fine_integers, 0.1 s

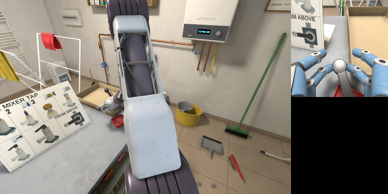R 731 -350 111, 77 2 -63, 3 -100 0, 53, tips 18 -35 147, 18 35 146, -18 20 145, -18 -20 145. Camera 194 112 643, 38 -73 -57, -89 -46 0
73080,-34970,11118,-28247,-363,-13377,5347,1842,-3461,14682,1842,3485,14641,-1842,2046,14466,-1842,-2013,14453

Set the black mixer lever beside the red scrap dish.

74982,-30965,7509,-27956,-1142,-13315,5376,1842,-3481,14684,1842,3553,14687,-1842,385,13834,-1842,-357,13826
